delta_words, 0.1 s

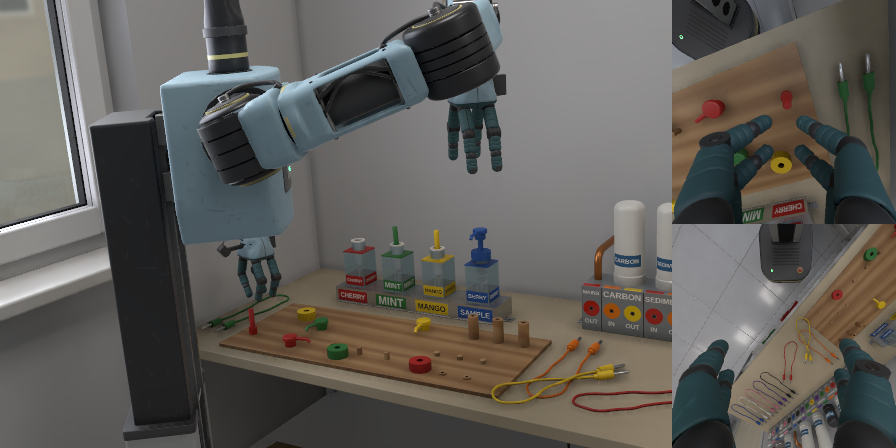R 195 225 1285, 0 100 0, -8 0 100, 112, tips 19 -66 131, 19 66 131, -19 66 131, -19 -66 131. L -219 577 1795, 1 100 0, -58 1 81, 24, tips 18 20 131, 19 -20 131, -19 -20 131, -19 20 131. Base. Camera 1482, -2 24 97, 100 8 0

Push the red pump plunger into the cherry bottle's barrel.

R right 0 L left 9 down 8 near 4 cw 2t500500500i500500500m500500500r500500500 B500500500
